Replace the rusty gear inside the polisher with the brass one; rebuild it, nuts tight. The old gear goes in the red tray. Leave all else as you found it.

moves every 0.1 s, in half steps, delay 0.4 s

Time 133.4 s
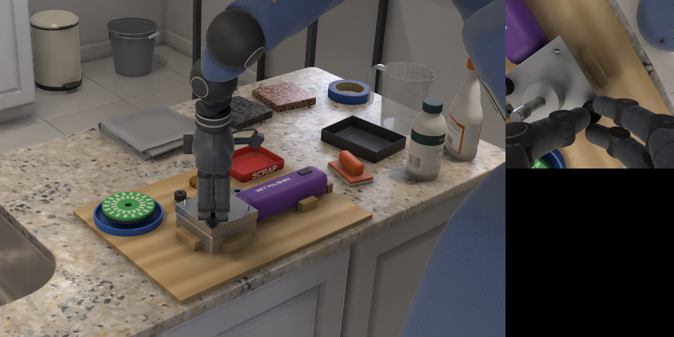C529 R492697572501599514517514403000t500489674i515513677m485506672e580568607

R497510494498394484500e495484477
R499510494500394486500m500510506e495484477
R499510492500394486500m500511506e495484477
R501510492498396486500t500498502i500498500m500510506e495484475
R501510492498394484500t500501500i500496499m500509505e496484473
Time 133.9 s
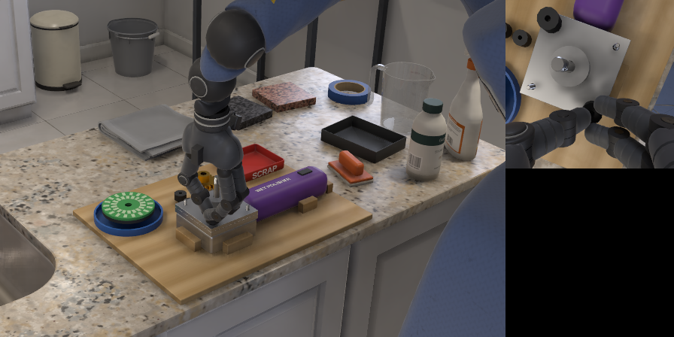C529 R492697572501599514589506454000t500490674i515514678m485506672e580562601

R503510494500394486500i500497499e496482473
R503510494500394486500i500497499m500510505e496482473
R505508495500394486500m500511506e496482473
R505508497498394486500t500499500i500498500e496484473
R505508497498396486500
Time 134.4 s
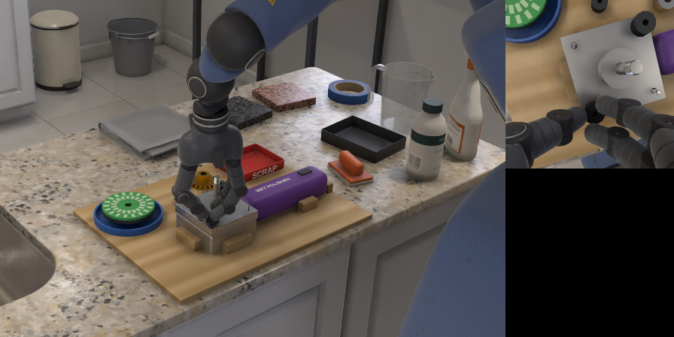C529 R491697571501599514590493544002t500486676i515515678m485505672e580556593

R502508498500396486500
R502508498500394486500t500499501i500498500m500511506
R500506498498394486500e496484467
R500506500498412488500
R500506498499444492500
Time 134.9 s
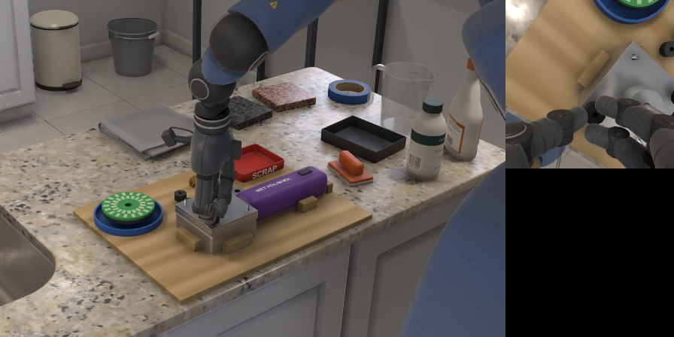C529 R492697570501599514516486598002t500486676i515515678m485506672e581550585

R500506498501466496500
R500506498500476498500
R500506500498478498500
R500506500499478496500e495500493
R500506500499478496500e493494481
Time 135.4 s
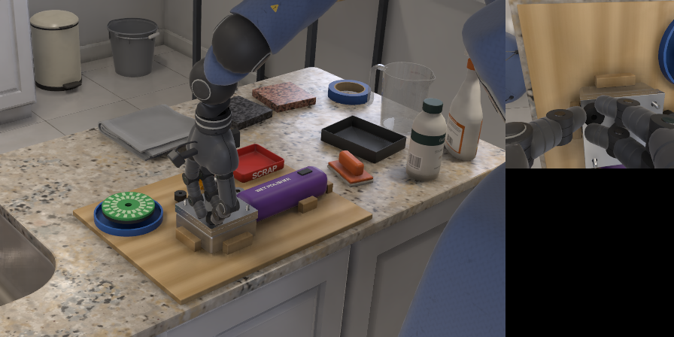C529 R492697570502599514444489582003t500485677i515515678m485506672e580545577

R500506498500476498500e494490473
R500506498500476498500e494490473
R499508496500476498500e483478429
R498506498498478498500e475464369
R499494496500486498500e483468385
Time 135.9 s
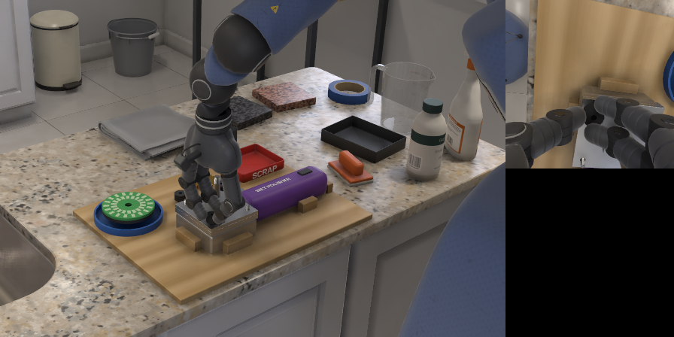C529 R493697571502599514428491569003t500484677i515514678m485505672e580544573

R499482494500498500500
R498484498499538506500t500499500i500501500m500508504e518510563
R500490500500580512500i500502500e522542650
R500496500500600514500e514560661
R500498498500604514500t500499500
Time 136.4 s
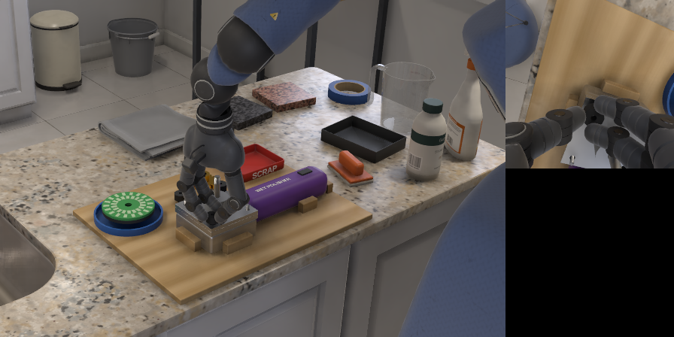C529 R493697570502599515416493554004t500484677i515514678m485508674e578536551

R499496492502604512500
R495496489502604512500
R497498494502602514500
R498500502502602514500e495524536
R498500502502602514500
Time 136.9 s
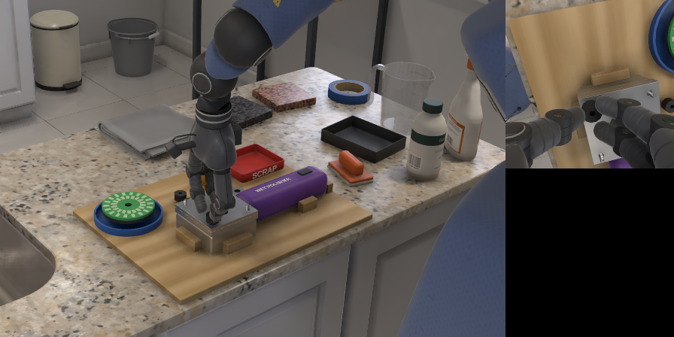C529 R492695571501599513457488590009t500484677i515515678m485516678e582545577

R496498499502604514500
R498498498500604514500e495526534
R498498498500604514500
R500498498502604514500
R500498500502602512500e494526531
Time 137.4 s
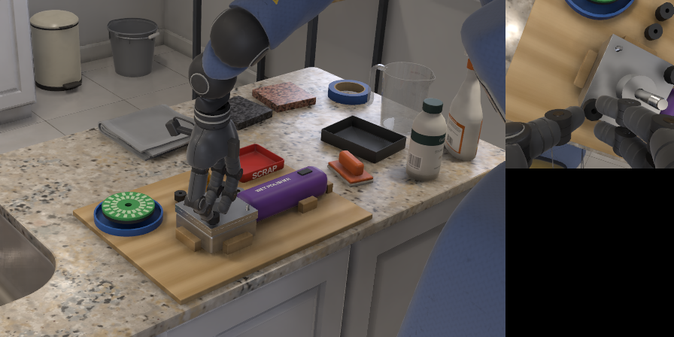C529 R492695570501599514556488582010t500483677i515516678m485516678e582550587

R500498500500602512500
R500498500500602514500e496526528
R502498500502604514500
R502498498502604514500
R502498498502600512500e495526525
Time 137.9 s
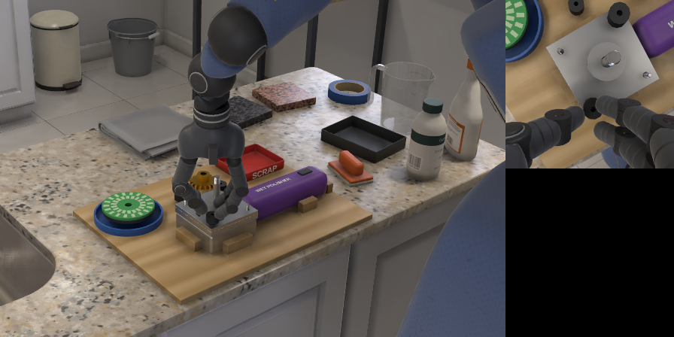C529 R491695571501599514600499503010t500483677i515516678m485516678e581557595

R502500498500598512500
R502498498500596512500e497522522
R502498498502592512500e498514514
R501498496502592512500e497504504
R503500496502596512500
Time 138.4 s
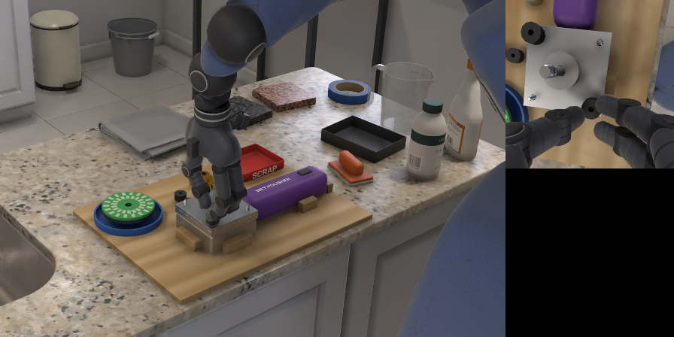C529 R492695571501599514569510428010t500483677i515516678m485516678e581563603

R503498496500598514500e500518518
R502498498500598514500
R503496496500598514500
R503500494502598512500e493524519
R501500494502598512500
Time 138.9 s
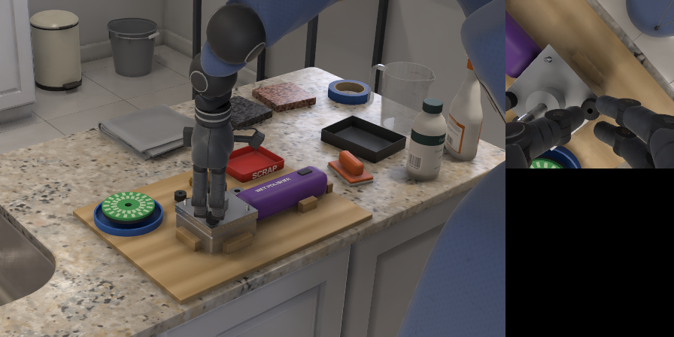C529 R492695571501599514490514402010t500483677i515516678m485516678e581566606

R499498494502598512500e494522515
R501498494500598514500
R501498496500600514500e496522518
R501498496500600514500
R499498494502590512500
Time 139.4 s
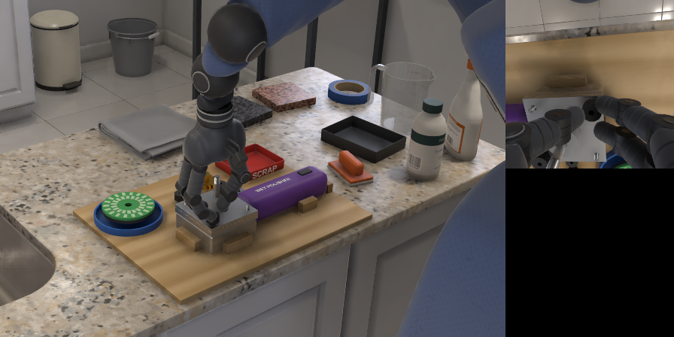C529 R493695571501599514416509447010t500483677i515516678m485516678e580572611

R499500494501554506500e495514507
R499498496500520502500
hold
hold
R500512498e499490492
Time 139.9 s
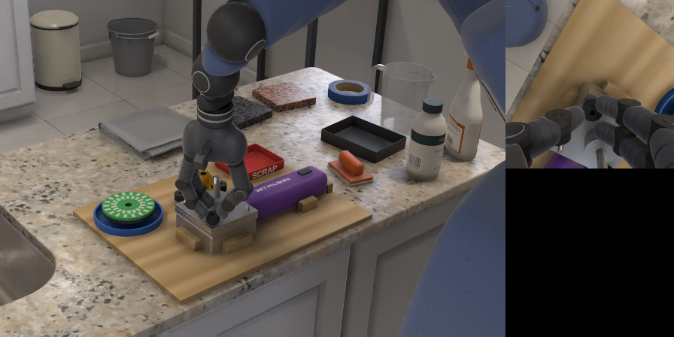C529 R493695571501599514408495539010t500483677i515516678m485516678e579577615

R502524500500492500500e498480482
R502518500501460494500e500478482
R504512501499424490500m500501502e502486488
R502512500498404486500e501490490
R500512498498400484500m500503504e499490490
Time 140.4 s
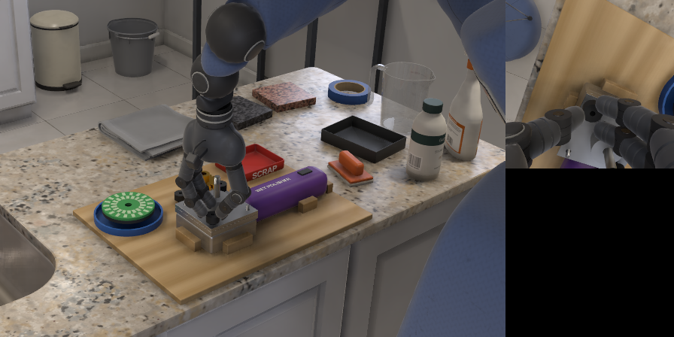C529 R493696571501599514412495547010t500483677i515516678m485516678e579576614

R501510496498400484500e498490488
R501510496498404486500m500508505e500488488
R501510496498406486500m500510506e498500500
R503510496498404486500m500513507e497506504
R500510498498400484500m500515508e496500497
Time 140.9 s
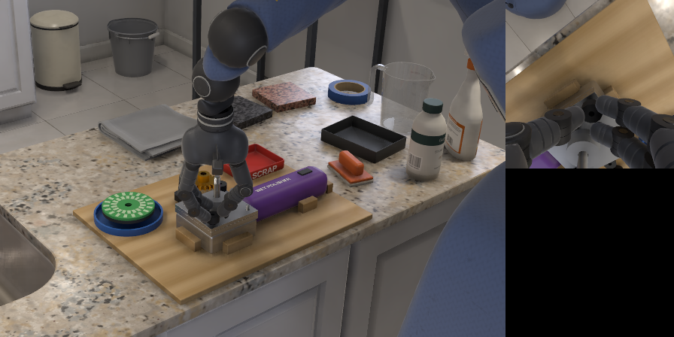C529 R493697572501599515401503487007t500483677i515516678m485510675e580569609

R500508498498400484500m500518508e495492489
R501510496498400484500m500521509e496488485
R499510496498400484500m500524509e496488483
R499510496498398484500m500526509e495486481
R499510496500398486500m500528510e495486481
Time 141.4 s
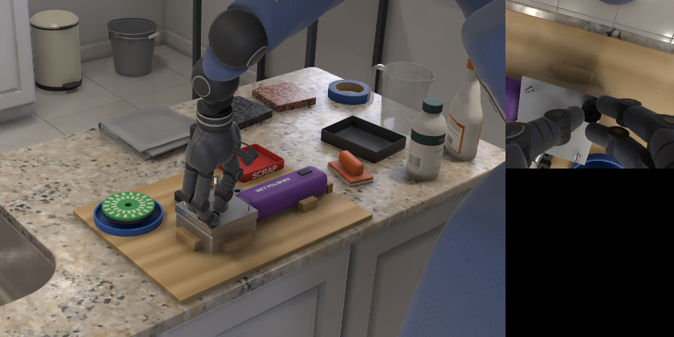C529 R492697572500599515446513417006t500483677i515516678m485506674e581566606

R499512496500398486500m500530510e493486479
R499512494498396484500m500532510e491486477
R499514494498396484500m500534510e489486474
R499514494500394484500m500535510e489486474
R499516494500394484500m500534509e488486472
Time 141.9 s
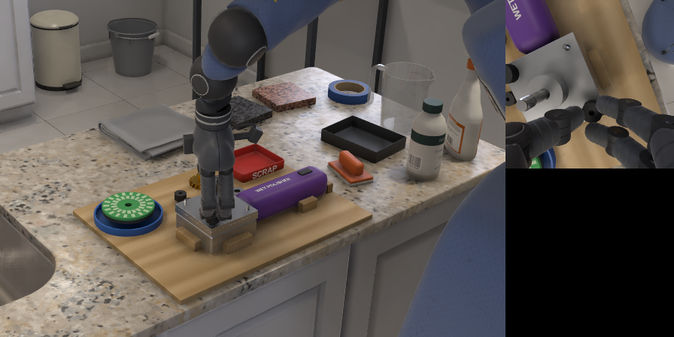C529 R492696572501599514532514406006t500483677i515516678m485506675e581560600

R499508494500396484500m500500499e492484471
R501502494500396486500i500498500m500481495e496480469
R501502492498396486500m500478495
R501500494498396486500m500485496e498480469
R501500494498396488500t500502500i500496499
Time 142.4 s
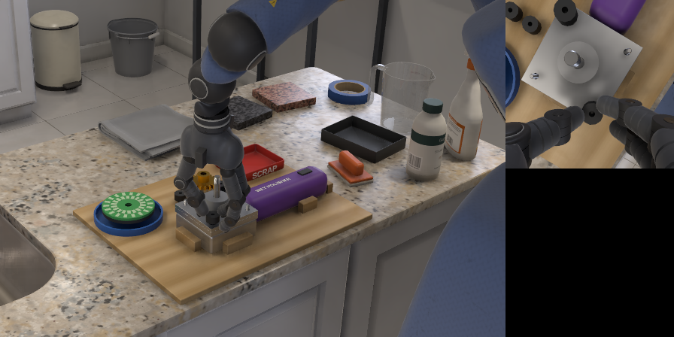C529 R492698572501599514592504462020t500483677i515516678m485534684e580555592

R501500494500396488500i500495499
R501498494500394486500m500498499e497480463
R501498494498396486500t500502499i500493498
R501498494498396486500m500497499e497482463
R501500496498396486500i500492498
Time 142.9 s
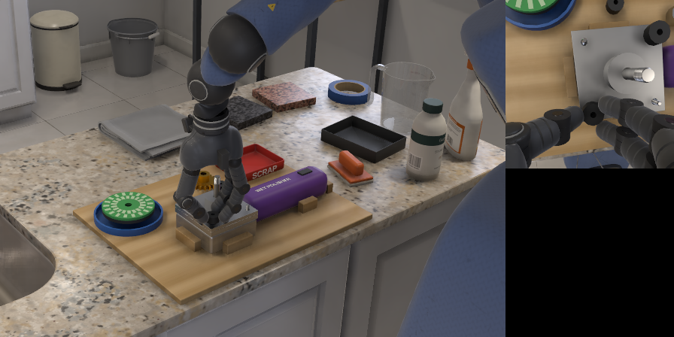C529 R492698571502599514586491551014t500482677i515518679m485518679e580549584

R501498496500396486500i500492498
R501498496498396486500i500491497e495484461
R501498494498406488500m500496498
R499498494499430492500
R501500494499450494500m500495498
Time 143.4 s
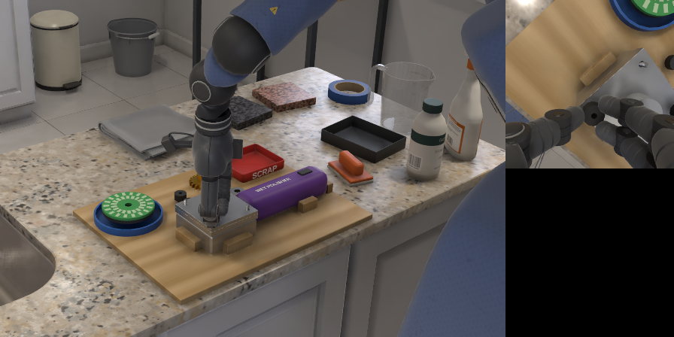C529 R493698571502599514499486599012t500483677i515518679m485517679e580544573

R501498494499456494500i500492498
R499498494499458494500t500503499e490488458
R499496494501460494500m500494498e481476405
R499486490501474496500e490476410
R500474488500496500500e507486465
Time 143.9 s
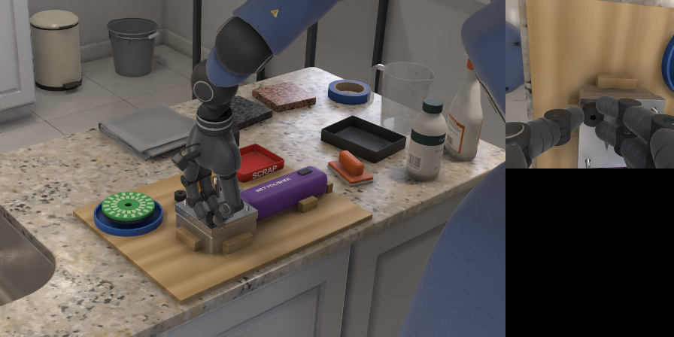C529 R493698571501599514436490576012t500482677i515516678m485517678e580540565

R499478494499542508500t500503499i500495498e520512573
R498490498498584512500t500499500i500503500m500493497e523546659
R498500502500604514500i500506502m500501501e512568677
R498500500502606514500i500506502m500503502
R499496494502604514500
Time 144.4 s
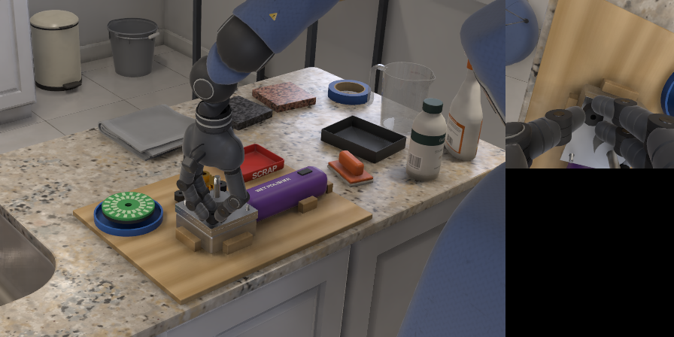C529 R493696570502599515416493554007t500484676i515510677m485518679e579535550

R497494490502604514500
R499496494502604512500m500501500
R498500500500602512500
R496500501500602514500e495526536
R498498502502602514500
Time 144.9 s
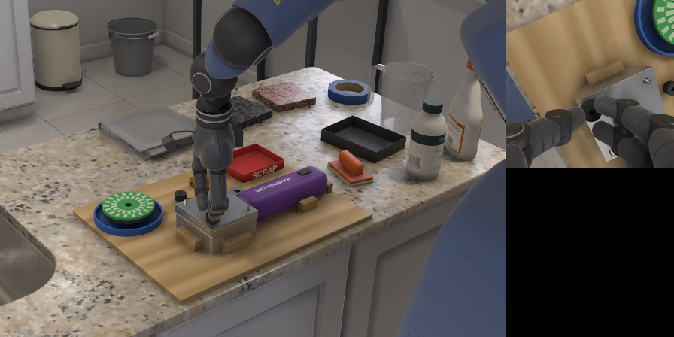C529 R492695571501599514486486598008t500484676i515514678m485514678e583546581

R498496498502604514500
R498498498502604514500e496526532
R498500500500602514500
R500498500500602514500e496524528
R500498500502604512500
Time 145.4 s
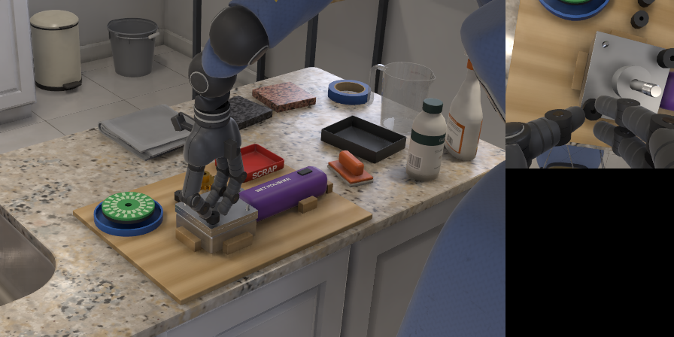C529 R492695571501599514572489569009t500483676i515515678m485515678e582553591

R500498500502604512500
R500498498502602514500e498528530
R502498500502602514500
R502498498500600514500e497524524
R502500498500598512500
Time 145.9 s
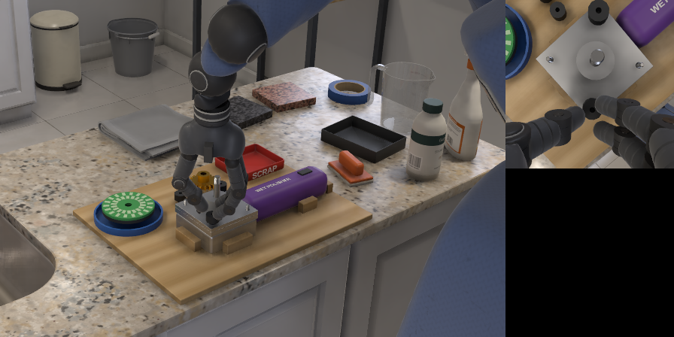C529 R492694571501599514598501482009t500483676i515515678m485515678e582559598

R502498498500596512500e498516516
R503498496502592512500e499508506
R503496496502592512500e499508508
R503498496500596512500
R502498498500598514500e497524522
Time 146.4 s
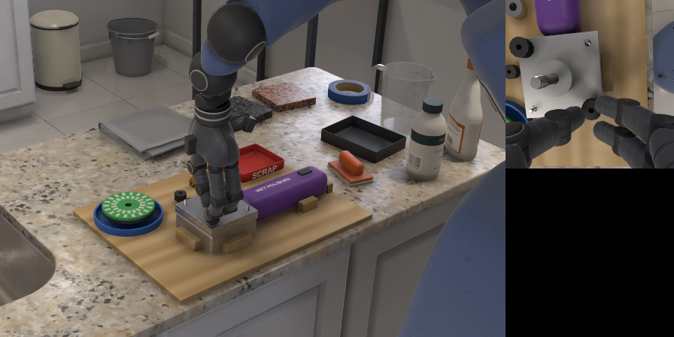C529 R492694572501599514546512412009t500483676i515515678m485515678e581565605

R503500496502600514500
R503498494502598512500e496522518
R501498494500598512500
R501498496500598514500e498522518
R501500494500600514500
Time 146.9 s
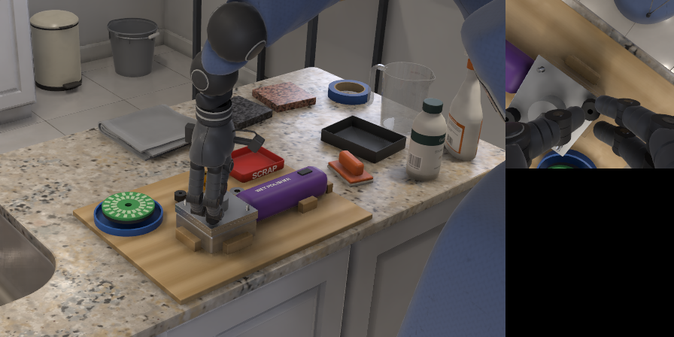C529 R492694572501599514462513409009t500483676i515515678m485515678e581568609

R501498494502598514500
R501498494502598512500e492522515
R499498494500598512500
R499498494500588512500e494518511
R500500498501552508500
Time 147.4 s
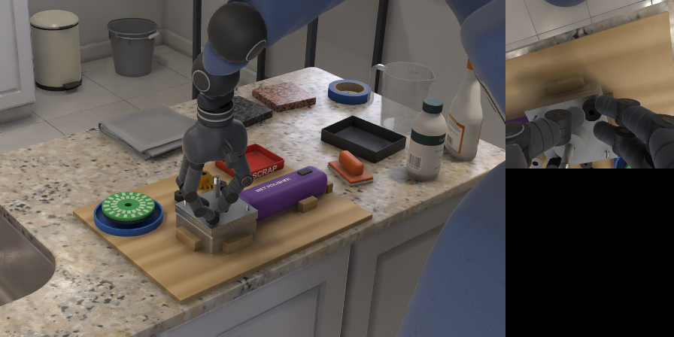C529 R493695571501599514404505473009t500483676i515515678m485515678e581574613

R501498496
hold
hold
R498512498e497492492
R500524500500494498500e496480481
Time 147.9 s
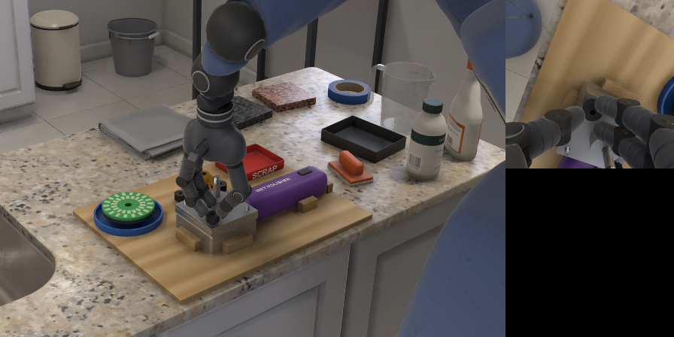C529 R493695571501599514412494546009t500483676i515515678m485515678e579578616

R500518500499460494500e500478482
R502512500498424488500e502486488
R502512500498404486500m500503503e501490490
R502512498498400486500e501490490
R502510498498398486500m500506504e501488490
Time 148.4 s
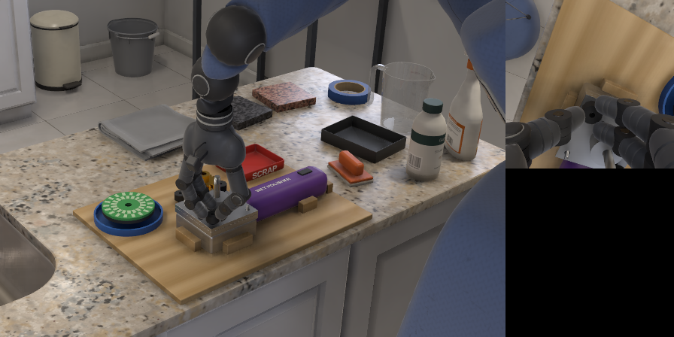C529 R493696571501599515411494546008t500483676i515515678m485514677e579575613

R502510498498398484500t500500501m500508505e499490490
R502510498498400484500m500510506e498490488
R501510496498402484500m500512507e496504499
R501508496498406486500m500515507e495506503
R500510498498406486500m500518508e496498497
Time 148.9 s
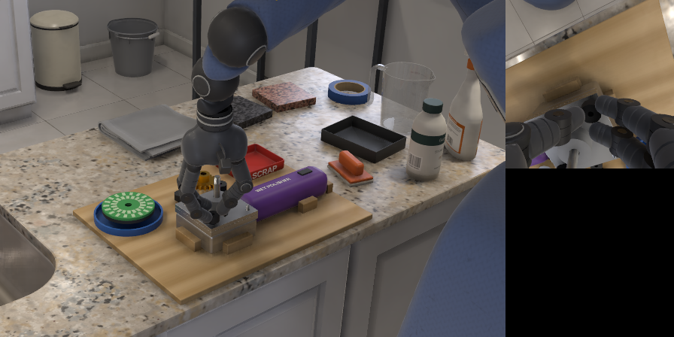C529 R493697572501599515402504479007t500483676i515515678m485510675e580569609

R500508498498402486500m500521509e496488485
R499508496498400484500t500500499m500523509e496488483
R499510496498400484500m500525509e495488481
R499510496500398486500m500527510e495486481
R499512496500398486500m500529510e493486479
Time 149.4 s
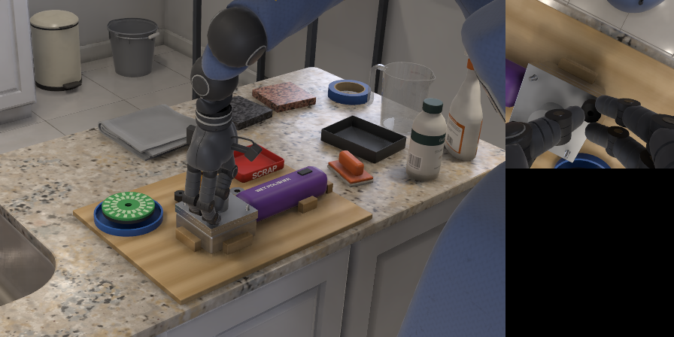C529 R492697572501599514462514409005t500483677i515515678m485506674e581566606

R499512496498396484500m500530510e491486477
R499512494498394484500m500532510e491486475
R499514494500394484500m500534510e489486474
R499514492500396484500m500535510e489486474
R501516492500394484500m500535510e490486472
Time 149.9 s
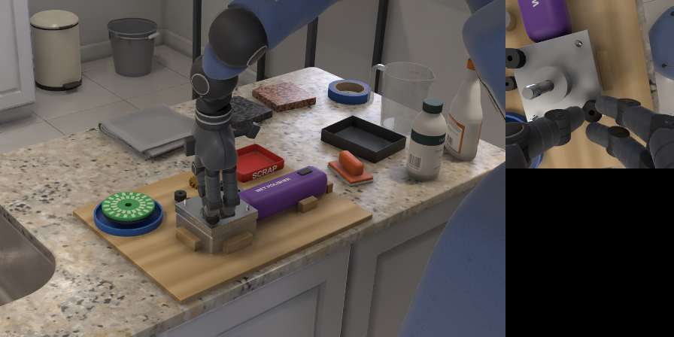C529 R492696572500599514549512414005t500483676i515515678m485507675e581560600

R503516492500394484500m500535509e492484473
R505518495500396486500m500533508e490486472
R501514494498394486500m500492498e494484473
R499512494498394486500i500501502m500476494e496484473
R499512494498394488500i500502503m500474494e498486473
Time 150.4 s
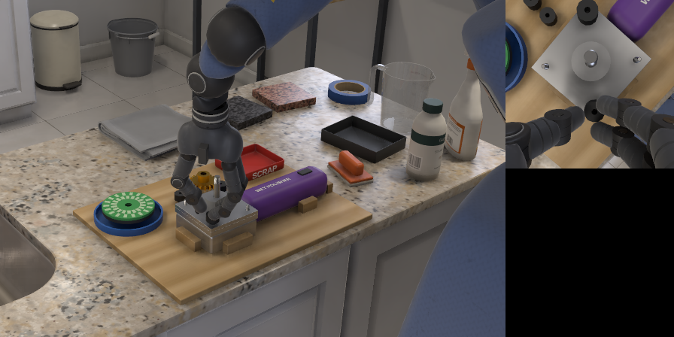C529 R491695572501599514598502479008t500483676i515516679m485512676e581554592

R501512494498396488500e497486475
R503512496496396485500m500493498e497488475
R503512496496396485500i500502503e495488475
R501512496496394485500e495488475
R501512496496394485500i500503504e493490475
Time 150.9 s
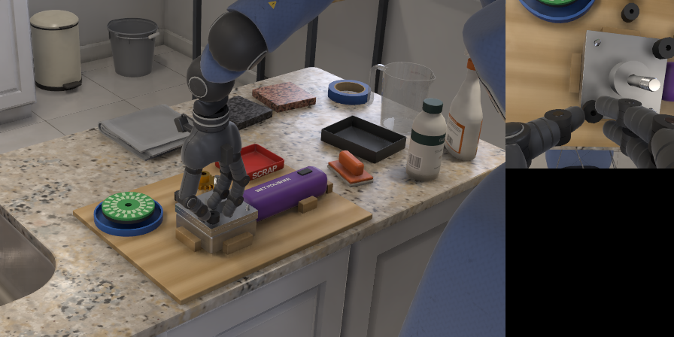C529 R492696571502599515568488573013t500483676i515515676m485522680e580548582

R502512498496394485500e494490473
R503512496498406486500i500505505e493494475
R501514496497434490500e490498485
R501514496497456492500i500508506e489502492
R501514496497464494500i500509506
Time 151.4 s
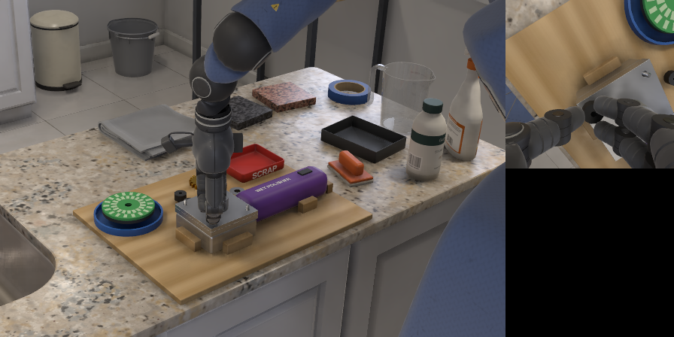C529 R492696571501599515481486597009t500483676i515513676m485516678e581542572

R501514496499464494500i500511506
R501516494499464494500i500512506e482496469
R501516492499464492500i500513506e470482409
R501506492499474494500i500514507e474480397
R499484492i500502500
